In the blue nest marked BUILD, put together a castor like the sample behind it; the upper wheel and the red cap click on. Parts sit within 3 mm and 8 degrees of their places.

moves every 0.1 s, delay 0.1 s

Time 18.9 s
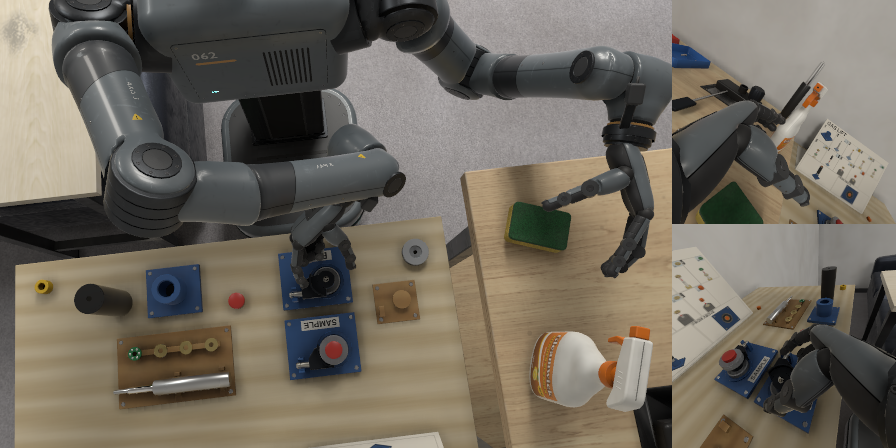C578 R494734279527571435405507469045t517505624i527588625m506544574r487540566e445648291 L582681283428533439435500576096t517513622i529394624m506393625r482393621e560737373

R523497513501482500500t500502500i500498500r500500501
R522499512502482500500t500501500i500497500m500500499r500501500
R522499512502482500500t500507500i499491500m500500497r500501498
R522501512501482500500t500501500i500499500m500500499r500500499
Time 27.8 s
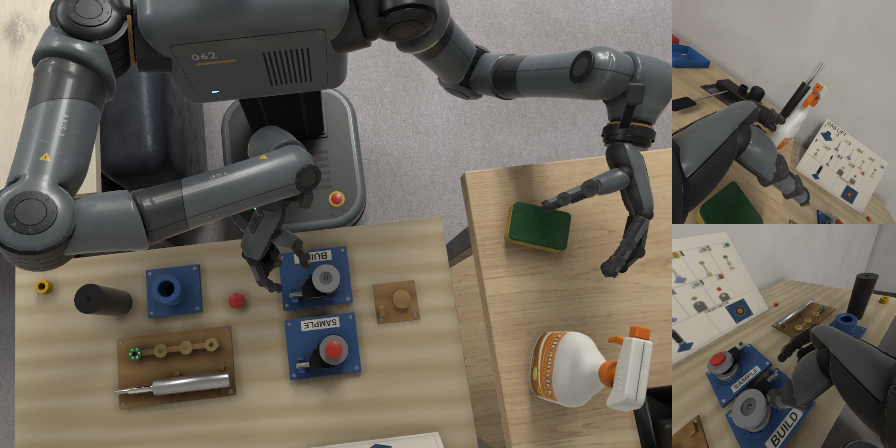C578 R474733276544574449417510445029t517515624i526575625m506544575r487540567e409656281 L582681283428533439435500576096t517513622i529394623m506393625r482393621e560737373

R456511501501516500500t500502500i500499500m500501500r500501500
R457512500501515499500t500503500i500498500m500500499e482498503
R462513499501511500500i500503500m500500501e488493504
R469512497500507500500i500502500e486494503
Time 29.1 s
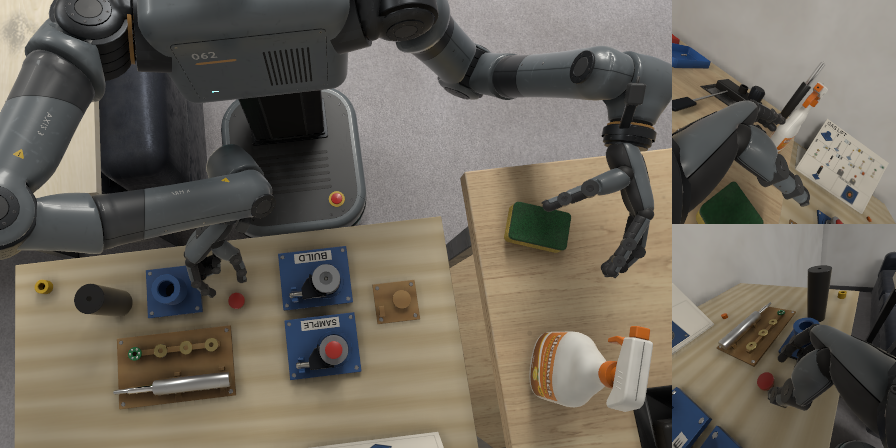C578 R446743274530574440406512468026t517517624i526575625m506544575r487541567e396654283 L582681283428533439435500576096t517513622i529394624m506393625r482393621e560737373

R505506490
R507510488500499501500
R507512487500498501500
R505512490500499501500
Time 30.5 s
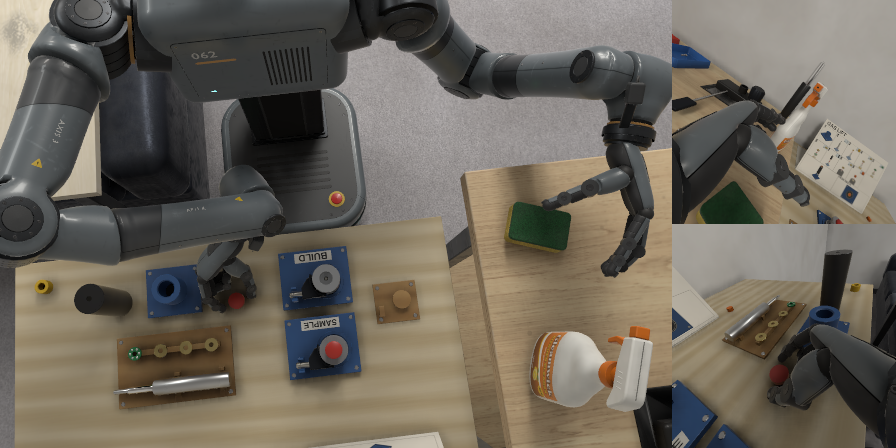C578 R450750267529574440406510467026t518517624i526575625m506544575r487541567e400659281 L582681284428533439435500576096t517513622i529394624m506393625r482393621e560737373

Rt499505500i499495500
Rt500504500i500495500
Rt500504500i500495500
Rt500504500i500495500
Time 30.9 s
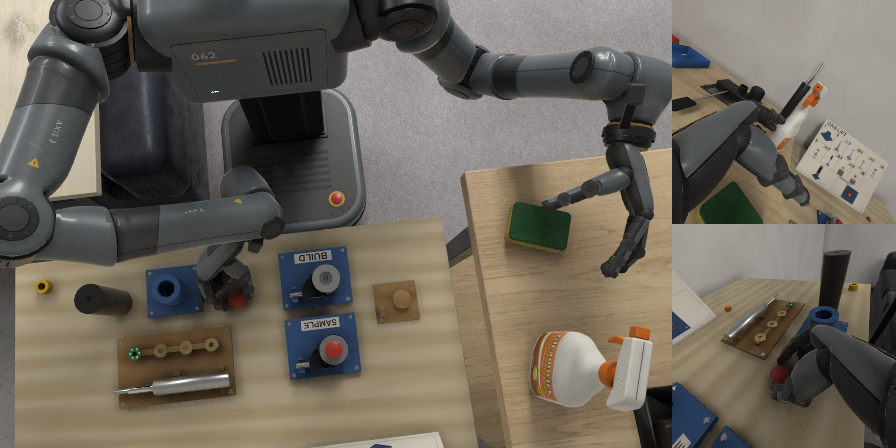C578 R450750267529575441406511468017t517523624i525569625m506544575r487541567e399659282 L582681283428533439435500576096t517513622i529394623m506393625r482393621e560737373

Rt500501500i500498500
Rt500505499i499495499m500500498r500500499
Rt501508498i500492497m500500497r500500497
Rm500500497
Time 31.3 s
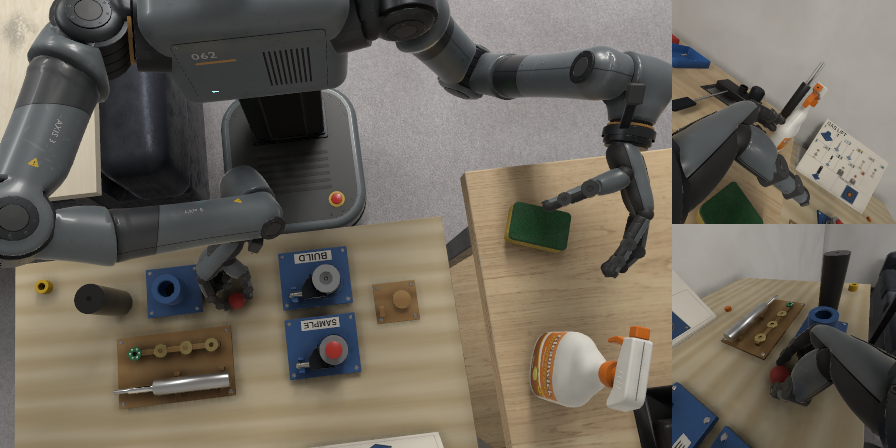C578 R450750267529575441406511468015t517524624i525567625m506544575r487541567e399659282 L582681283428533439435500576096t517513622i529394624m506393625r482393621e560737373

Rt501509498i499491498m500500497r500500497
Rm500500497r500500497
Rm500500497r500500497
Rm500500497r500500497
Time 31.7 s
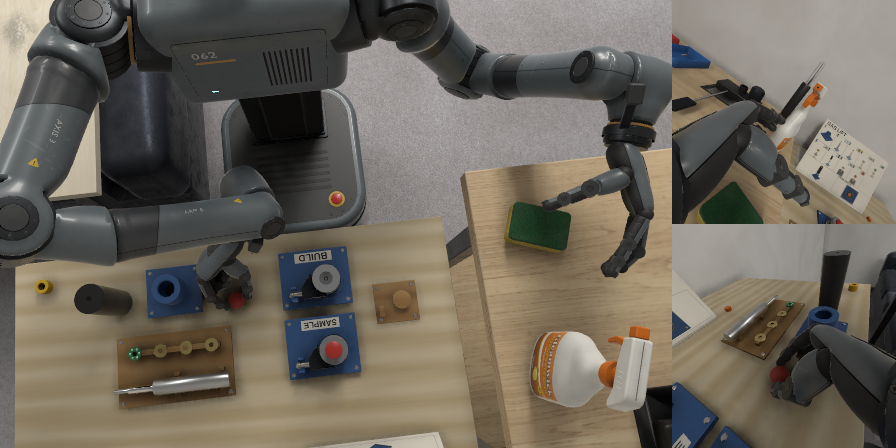C578 R450750267529575441406511468013t516525623i525566625m506544571r487541563e399659282 L582681283428533439435500576096t517513622i529394623m506393625r482393621e560737373

R500499500
R500494500500499500500m500500497r500501497
R501488500500498500500
R506482501500497500500t502509498m500500497r500501498
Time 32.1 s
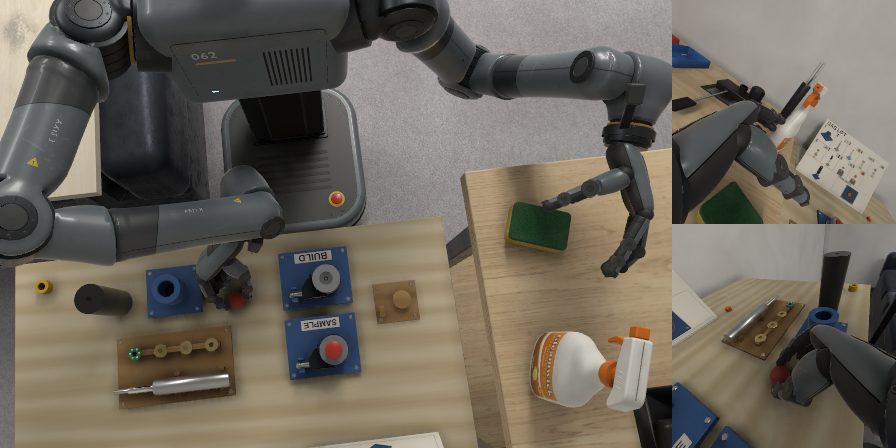C578 R450749267529575441406511468013t516525623i525566625m506544567r487541559e399658282 L582681283428533439435500576096t517513622i529394624m506393625r482393621e560737373

R513478503500495500500
R524476505500492500500m500501498r500501498
R534478507500490500500
R541481508500489500500
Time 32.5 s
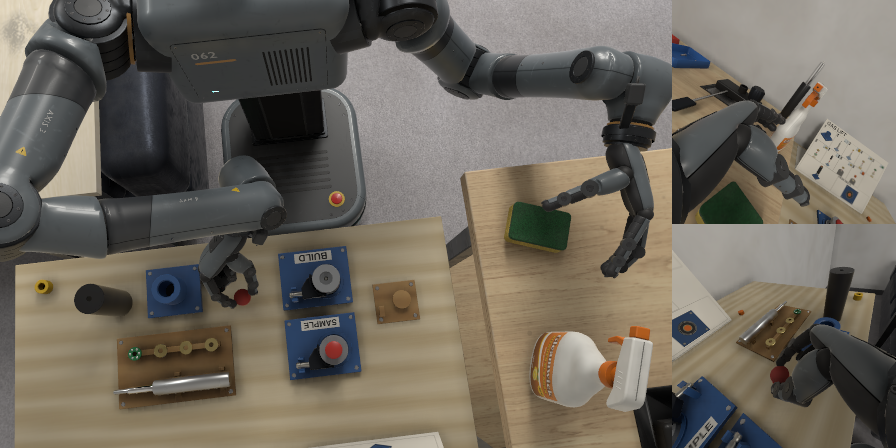C578 R456740268533575443409511461013t516525623i525566625m506544564r487542557e399652283 L582681283428533439435500576096t517513622i529394624m506393625r482393621e560737373

R545484509500488500500
R545487509500488499500
R544489509500489499500
R539493508500492500500
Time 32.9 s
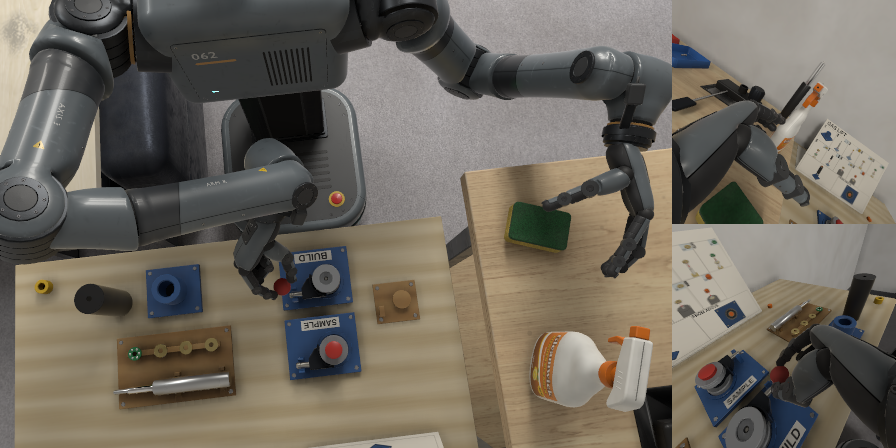C578 R475733272543575450417511446014t516525623i525566625m506545564r486543556e410649283 L582681283428533439435500576096t517513622i529394624m506393625r482393621e560737373

R532498507500495500500
R523503505
R515506503t503509498i499491497
R507506501
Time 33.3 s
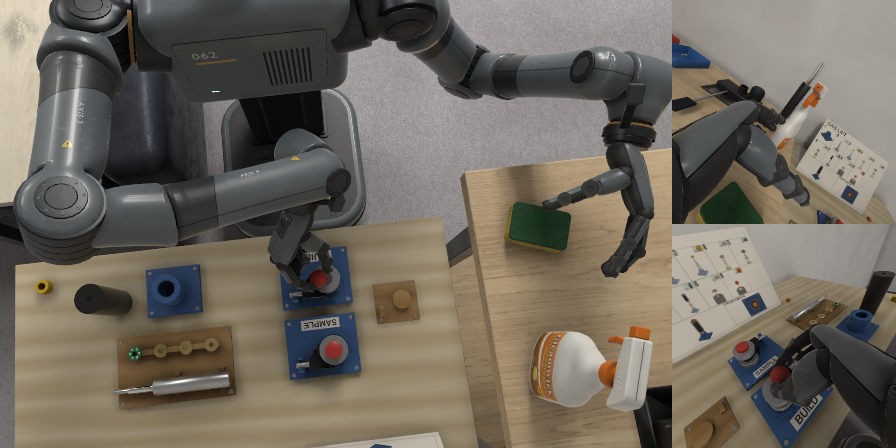C578 R489732275546575453421511439014t516525623i525566625m506545564r486543556e421651283 L582681283428533439435500576096t517513622i529394624m506393625r482393621e560737373

hold
hold
hold
R500500500
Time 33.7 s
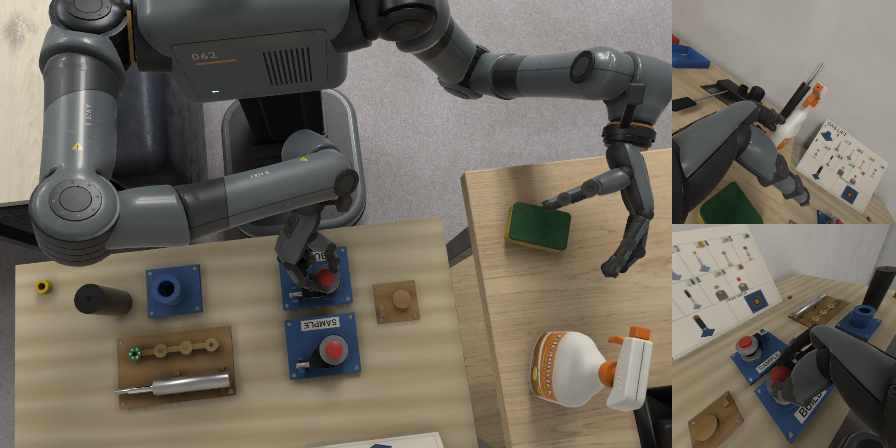C578 R491733276547575454421511439014t517525623i525566625m506545564r486543556e423652282 L582681283428533439435500576096t517513622i529394624m506393625r482393621e560737373

hold
R500502500
R500504501
R500504501
R500503500
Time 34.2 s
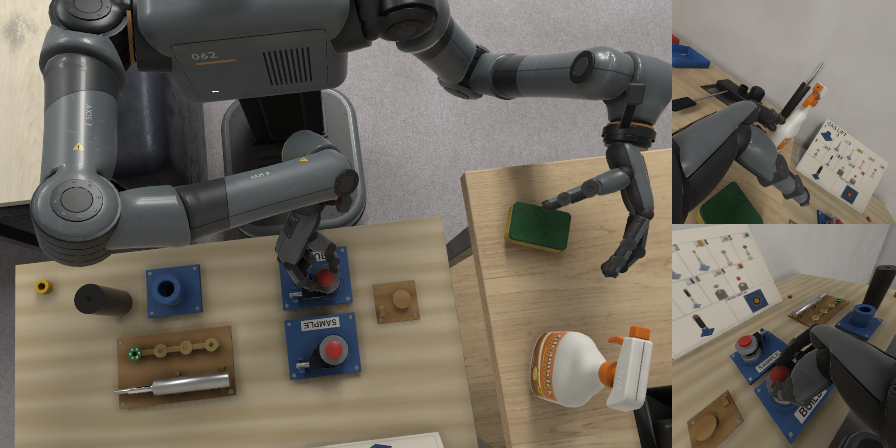C578 R491734276547575454421511439014t517525623i525566625m506545564r486543556e423653282 L582681283428533439435500576096t517513622i529394624m506393625r482393621e560737373

R500503500
R500503500
hold
hold
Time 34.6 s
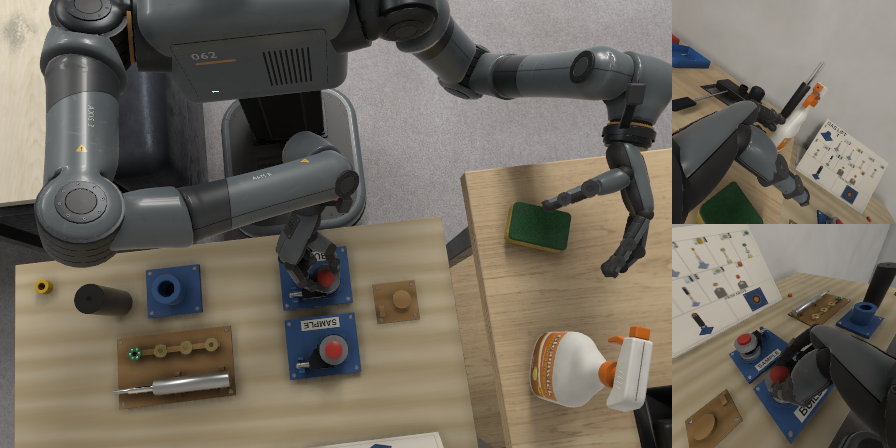C578 R491736276547575453421511439014t517525623i525566625m506545564r486543556e424653282 L582681283428533439435500576096t517513622i529394623m506393625r482393621e560737373

R499500500500499500500t501507499i499493498
Rt501502500i500498500
R500499500500499500500t500499500i500501500
Rt500499500i500501500
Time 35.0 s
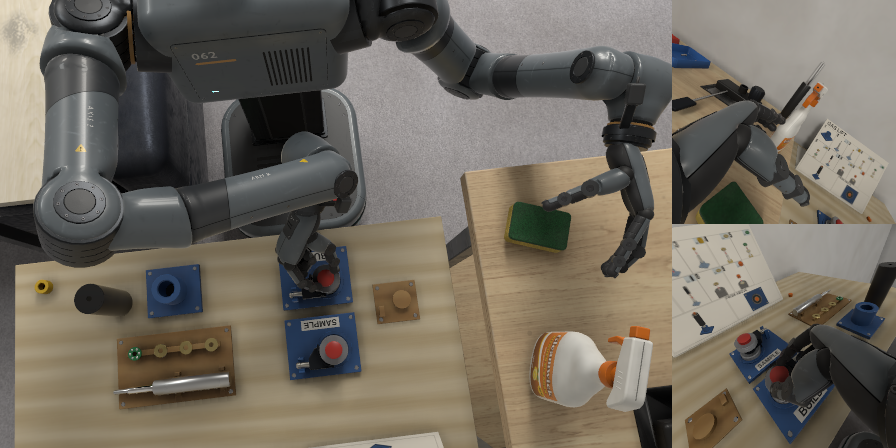C578 R491736276547575454422511439015t517524624i525566625m506545564r486543556e423653282 L582681283428533439435500576096t517513622i529394624m506393625r482393621e560737373

Rt500498500i500502500
Rt500498500i500502500
Rt500496500i501505500m500500502r500499502
Rt500497500m500499505r500499505
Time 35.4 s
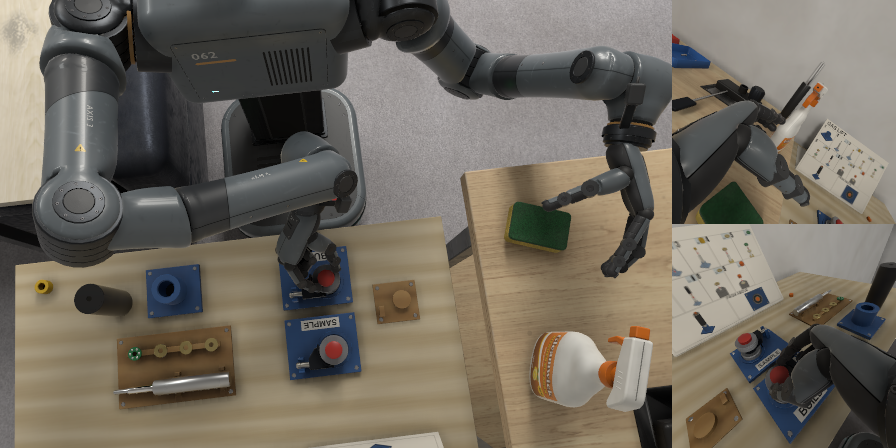C578 R491735276547575454422511438018t517522624i525568625m506545564r486543556e423653282 L582681283428533439435500576096t517513622i529394624m506393625r482393621e560737373

Rm500498507r500500506
Rm500499507r500499505
Rt500504500i500496500m500500506r500498506
R500495500t500506500i500494500
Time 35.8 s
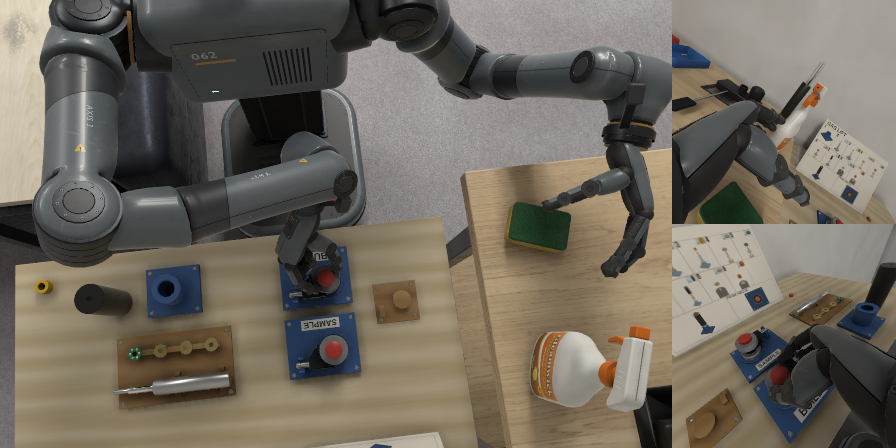C578 R491735276547575454422511438022t517520624i526573625m506543571r487542562e423653282 L582681283428533439435500576096t517513622i529394623m506393625r482393621e560737373

R500491500501501500500i500494500
R500491501503504497500t500505500i500494500m500500501r500500501
R500493500505508494500t500504500i500494500
R500496500506510493500t499504500i499494500
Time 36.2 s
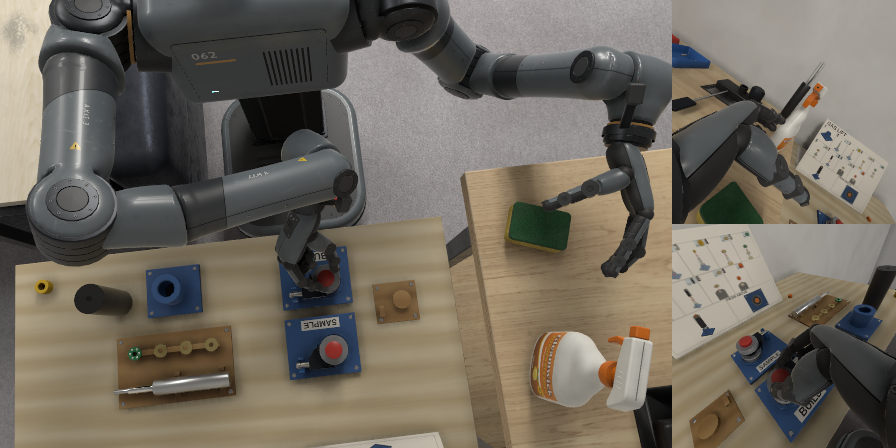C578 R491733276548575454421514440013t517526624i525566625m506544575r487540566e422652282 L582681283428533439435500576096t517513622i529394623m506393625r482393621e560737373

R499498500506510494500t499504500i499494500
R500500500504506496500t500504500i500494500
R500502500t500505500
R500503500t500505500
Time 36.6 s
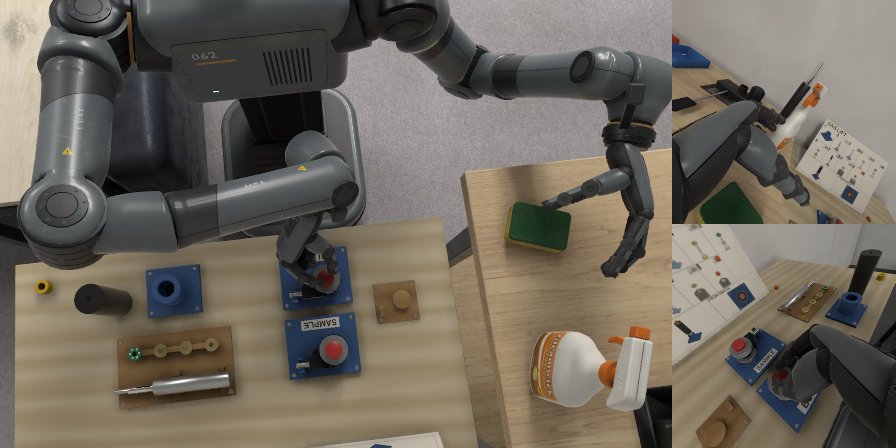C578 R491732276548575454416525452004t517531624i524558625m506544575r487540566e419654282 L582681283428533439435500576096t517513622i529394624m506393625r482393621e560737373

R500504500t500505500
R500505500t501503499i500496498
R500506500t501508497i499490496m500500498r500500498
R500508501t500501500i500501500m500501500r500500501
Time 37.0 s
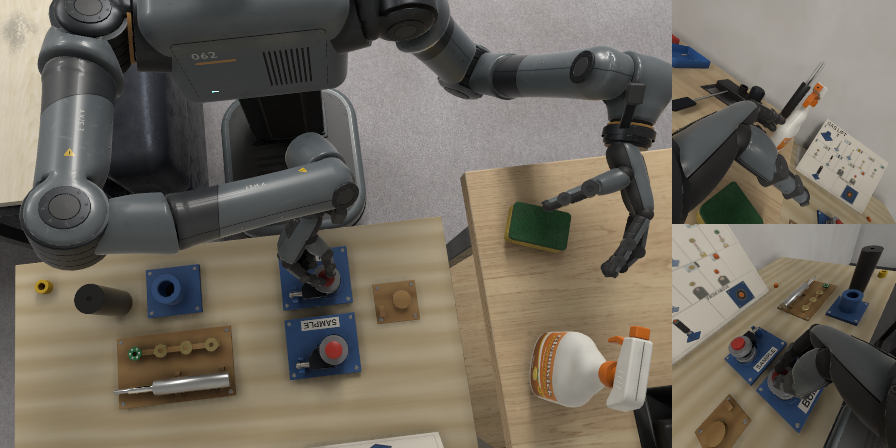C578 R491733276548575454416525452000t517536624i524555625m506544575r487540566e419655281 L582681283428533439435500576096t517513622i529394624m506393625r482393621e560737373

R499509500t499501500i500502501r500500501
R499511500t499505499i500499500m500500499r500500499
R499513500m500499498
R500514500501500501500t500506498m500499497r500500497
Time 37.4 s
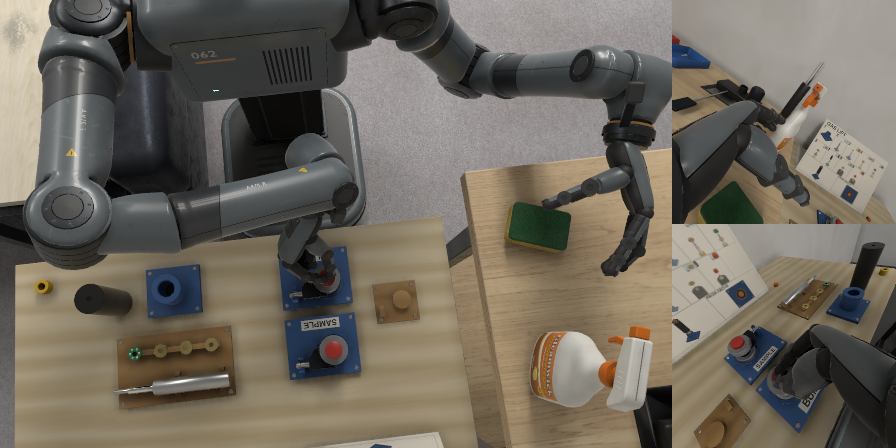C578 R491734276549574453416525452000t518535624i524549623m506544574r487540566e420656281 L582681284428533439435501576096t517513622i529394624m506393625r482393621e560737373

R500515500r500501498
Ri500501500m500500498r500501498
hold
Rm500500498r500500499
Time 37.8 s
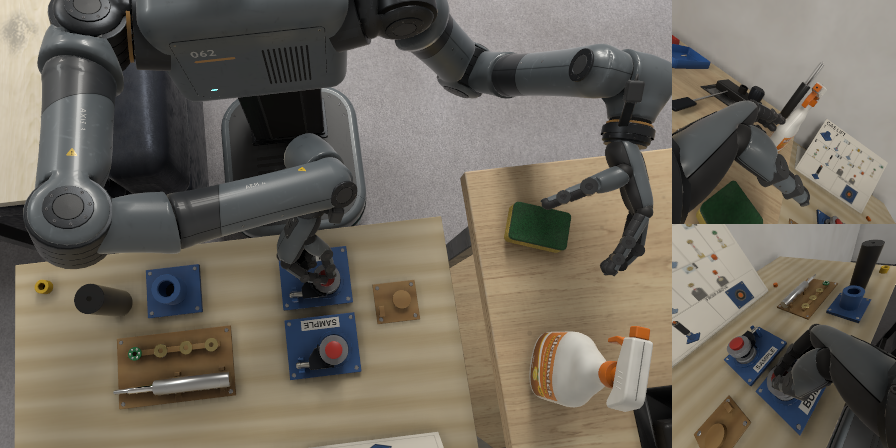C578 R491735275549573452416526452000t518533624i524548622m506544571r487541563e420656281 L581681284428533439435501576096t517513622i529394623m506393625r482393621e560737373

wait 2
R501503502t499506498i501505502m500500501
R501492502t499493500i502518504m500500503r500500502
R500483502t499478501i503531504m500500505r500499504
R497475503t499473501i503531502
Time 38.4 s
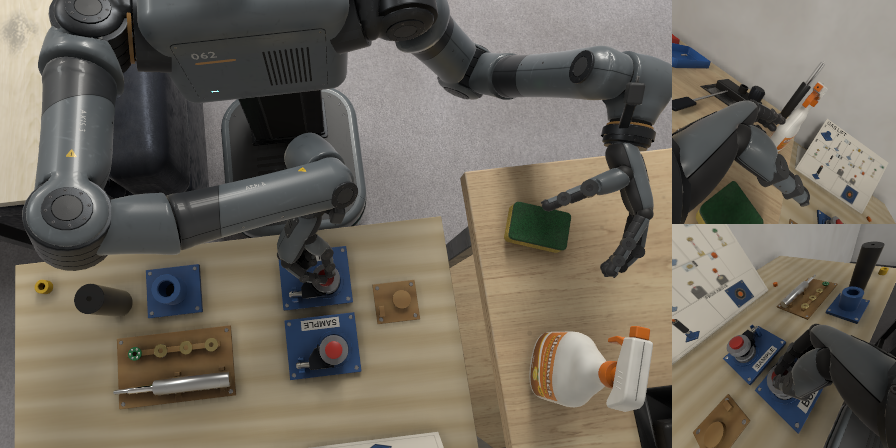C578 R491734276548574454416525452000t518535623i524554623m506543571r487541563e419655281 L582682283428533439435500576096t517513622i529394623m506393625r482393621e560737373

R492471508
R487470512i501509499r500500501
R485473513t500496499e486481506
R486478514
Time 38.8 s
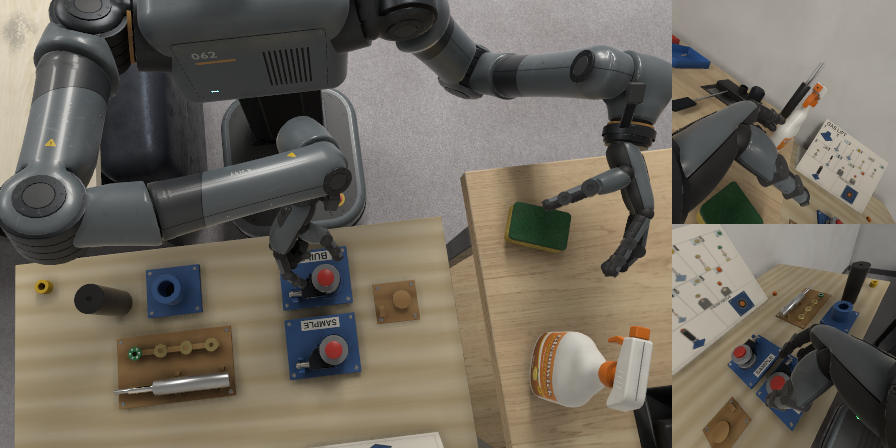C578 R488722279548575454416525452038t517509624i527584625m506543575r487540566e415649283 L582681283428533439435500576096t517513622i529394623m506393625r482393621e560737373

R488484512
R491489509
R495494505
R498497502
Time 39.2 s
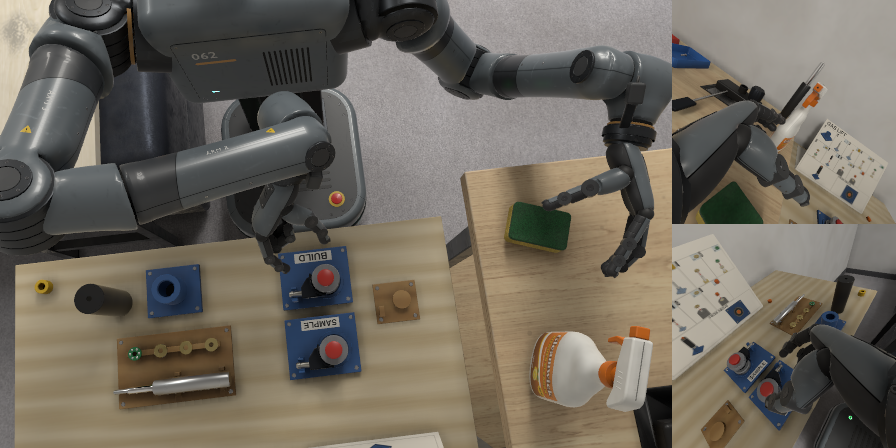C578 R483714284548575454416525452041t517507623i527585625m506543575r487540567e410643285 L582681283428533439435500576096t517513622i529394624m506393625r482393621e560737373

hold
hold
hold
hold
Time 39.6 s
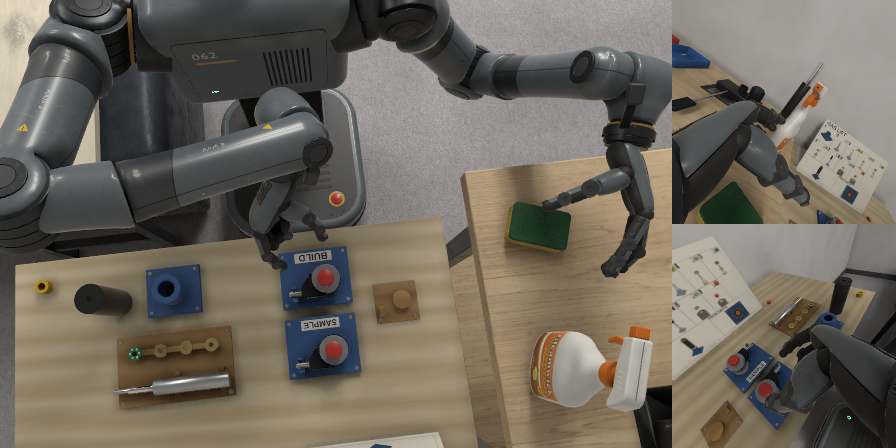C578 R482713284548575454416525452041t517507623i527585625m506543575r487540567e410643285 L582681283428533439435500576096t517513622i529394623m506393625r482393621e560737373

hold
hold
hold
hold
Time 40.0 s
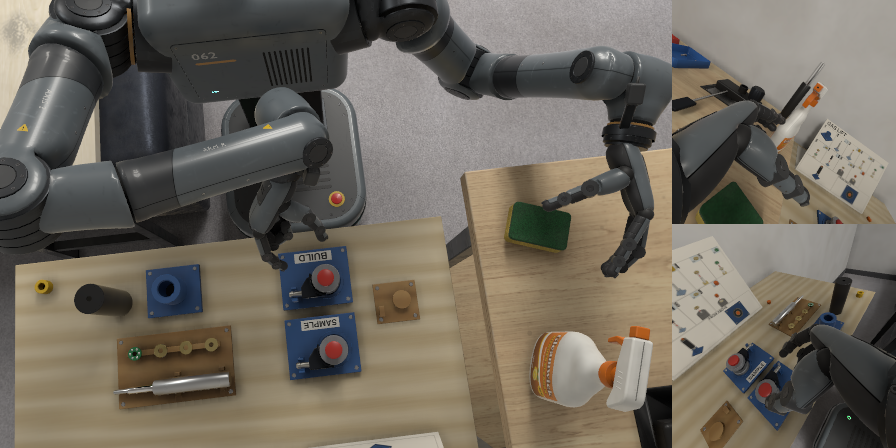C578 R482714284548575454416525452041t517507623i527585625m506543575r487540567e410643285 L582681283428533439435500576096t517513622i529394623m506393625r482393621e560737373

hold
hold
hold
hold
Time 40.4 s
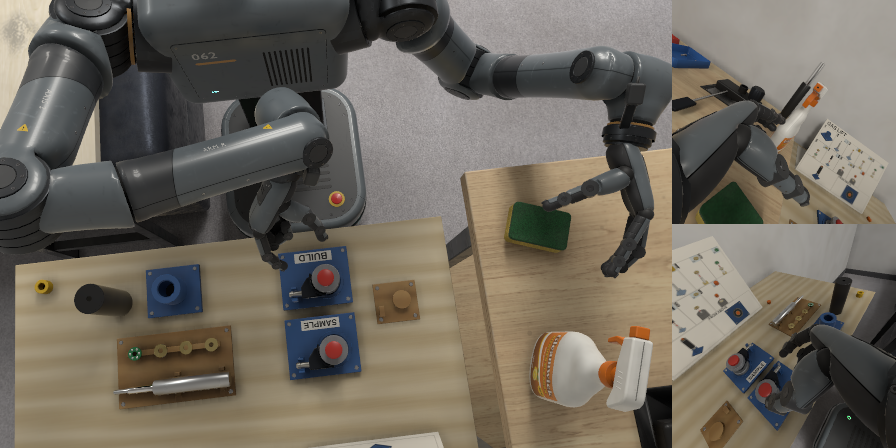C578 R482714284548575454416525452041t517507623i527585625m506543575r487540567e410643285 L582681283428533439435500576096t517513622i529394624m506393625r482393621e560737373

done
